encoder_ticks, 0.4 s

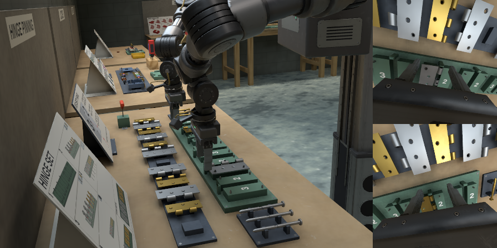R joints 86 17 -123 88 -62 -5 -32, 522 -200 67, 1 -11 -99, 23 -97 11, 59. L joints 81 33 -117 113 -56 -18 -1, 422 204 67, 2 -10 -99, 24 -97 11, 72. Torso joints 925. Base. Camera 439 1233 514, 3 -95 -31, -100 -1 -6
3031,2240,652,3048,1345,1990,1689,59,2973,2421,718,3328,1406,1842,2033,72,925,0,0,2048

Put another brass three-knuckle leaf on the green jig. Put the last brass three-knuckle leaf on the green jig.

3016,2185,625,2754,1378,2138,1491,62,2996,2397,716,3132,1420,1964,1897,62,924,0,0,2048
